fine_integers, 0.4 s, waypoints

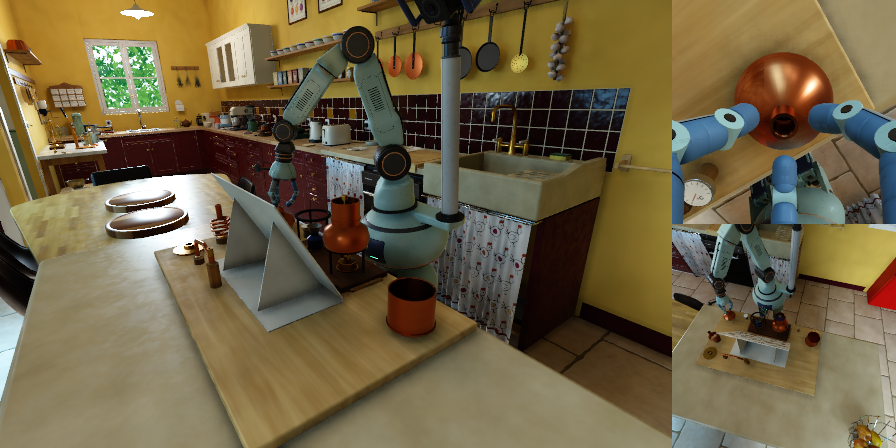R 319 -218 121, 13 -9 -99, -89 -46 -8, 38, tips 0 -27 147, 23 14 146, -23 14 146. Base. Camera 815 935 477, -50 -79 -34, -84 55 -4
31935,-21752,12077,26628,-16356,2452,3792,0,-2716,14666,2333,1352,14614,-2294,1377,14635,0,0,0

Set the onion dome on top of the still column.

31991,-21775,10374,26633,-16345,2459,3806,0,-2725,14665,2337,1365,14608,-2299,1391,14630,6,0,0
